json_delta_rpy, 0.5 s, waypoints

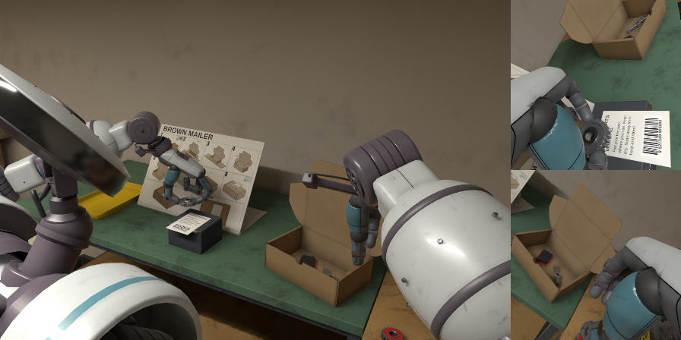R 556 -311 1086, 13 4 -99, 96 26 14, 36, tips 21 30 153, 30 86 155, 6 86 155. L 691 258 958, 0 0 -100, -65 76 0, 27, tips 24 -26 135, 25 -90 136, 9 -56 79. Base. Camera -108 -528 1470, 77 53 -34, 58 -82 3

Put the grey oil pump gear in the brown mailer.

{"right": {"position": {"x": 0.0, "y": -0.2, "z": -0.1}, "rotation": {"roll": 0.1, "pitch": 0.0, "yaw": 0.0}, "thumb": {"thumb_x": -0.2, "thumb_y": -0.1, "thumb_z": -0.1}, "index": {"index_x": 0.0, "index_y": 0.0, "index_z": 0.2}, "middle": {"middle_x": 0.0, "middle_y": -0.4, "middle_z": 0.3}}, "left": {"position": {"x": 22.3, "y": -204.1, "z": 0.4}, "rotation": {"roll": -0.2, "pitch": 0.0, "yaw": -26.4}, "grip": 0.10, "thumb": {"thumb_x": 1.0, "thumb_y": -12.8, "thumb_z": -3.8}, "index": {"index_x": 2.0, "index_y": 11.2, "index_z": -4.1}, "middle": {"middle_x": -0.1, "middle_y": 0.8, "middle_z": 0.6}}}
